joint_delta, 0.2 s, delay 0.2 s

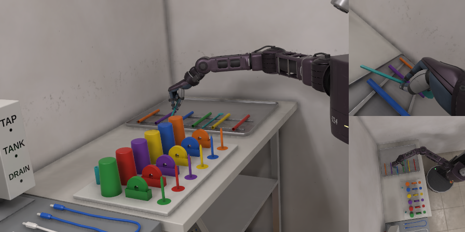R joints 88 88 -90 64 95 -42 7, 463 -628 66, 21 7 -98, 86 -49 15, 0, tips 13 29 105, 14 43 105, 6 37 56, -8 34 50, -18 34 45. Torso joints 523. Base. Camera 772 1078 555, -17 -94 -29, -98 20 -9

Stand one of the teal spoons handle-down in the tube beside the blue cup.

R516523528660314509545501t501509497i501494498m500500500r500499501l500500500 B500500500
